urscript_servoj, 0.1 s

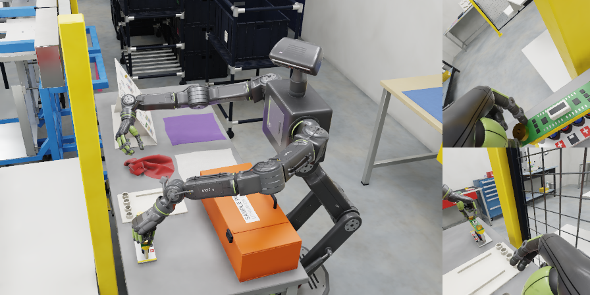R joints 76 17 -42 18 107 -84 -31, 637 -136 143, -39 64 -66, 79 60 12, 40, tips 15 19 125, 24 74 125, 7 74 125, -10 40 66, -22 39 59. L joints 100 44 -116 67 85 -42 32, 663 338 96, 0 0 -100, -100 -4 0, 3, tips 3 -34 125, 27 -59 125, 6 -44 75, -10 -41 67, -21 -40 60. Torso joints 418. Base. Camera 758 1541 1257, -23 -80 -55, -97 25 3
servoj([1.3290, 0.2890, -0.7318, 0.3206, 1.8657, -1.4629, -0.5427]) # right
rq_move(149) # right
set_thumb([0.015, 0.019, 0.125]) # right
set_index([0.024, 0.074, 0.125]) # right
set_middle([0.007, 0.074, 0.125]) # right
set_ring([-0.010, 0.040, 0.066]) # right
set_little([-0.022, 0.039, 0.059]) # right
servoj([1.7461, 0.7619, -2.0204, 1.1609, 1.4897, -0.7417, 0.5548]) # left
rq_move(248) # left
set_thumb([0.003, -0.034, 0.125]) # left
set_index([0.027, -0.059, 0.125]) # left
set_middle([0.006, -0.044, 0.075]) # left
set_ring([-0.010, -0.041, 0.067]) # left
set_little([-0.021, -0.040, 0.060]) # left
set_torso([0.418])
set_base([0.000, 0.000, 0.0000])

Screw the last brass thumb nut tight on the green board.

servoj([1.3302, 0.2876, -0.7320, 0.3167, 1.8654, -1.4633, -0.5444]) # right
rq_move(148) # right
set_middle([0.007, 0.074, 0.126]) # right
set_ring([-0.010, 0.040, 0.065]) # right
set_little([-0.021, 0.039, 0.059]) # right
servoj([1.7444, 0.7615, -2.0199, 1.1582, 1.4913, -0.7407, 0.5516]) # left
rq_move(255) # left
set_thumb([-0.001, -0.035, 0.125]) # left
set_index([0.030, -0.059, 0.125]) # left
set_middle([0.006, -0.044, 0.074]) # left
set_ring([-0.010, -0.041, 0.066]) # left
set_base([0.000, 0.000, 0.0002])
